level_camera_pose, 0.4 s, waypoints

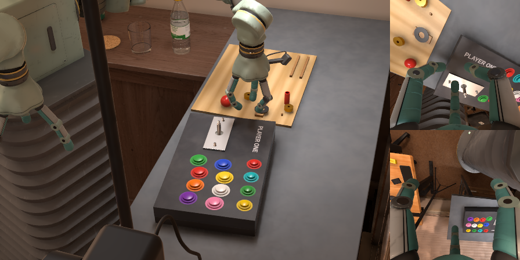R -364 748 944, 0 100 0, 67 0 74, 142, tips 0 -82 147, 71 41 147, -71 41 147. L 101 906 1265, -1 100 0, 68 1 -73, 42, tips 0 29 146, 25 -14 146, -25 -14 146. Base. Camera 1022, -3 61 79, 100 5 0
R409687486500600500567500574142t500500500i500500500m500500500 L525726566499600500568501427042t500500500i500500500m500500500 B500500500

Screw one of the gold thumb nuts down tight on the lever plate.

L536732577499600500595501469042
